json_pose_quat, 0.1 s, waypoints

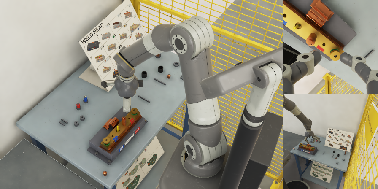R 459 -173 175, 5 -5 -100, 47 -88 6, 33, tips 0 -29 175, 30 124 158, 0 27 178, -30 122 159. Camera -69 748 1446, 29 -59 -75, -89 -45 0
{"arm": {"position": [0.459, -0.173, 0.175], "rotation": [0.029, 0.969, 0.245, 0.019], "gripper": 0.033, "thumb": [0.000, -0.029, 0.175], "index": [0.030, 0.124, 0.158], "middle": [0.000, 0.027, 0.178], "ring": [-0.030, 0.122, 0.159]}}

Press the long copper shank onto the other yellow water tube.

{"arm": {"position": [0.467, -0.225, 0.180], "rotation": [0.027, 0.986, 0.163, 0.029], "gripper": 0.032, "index": [0.030, 0.124, 0.157], "ring": [-0.030, 0.124, 0.157]}}
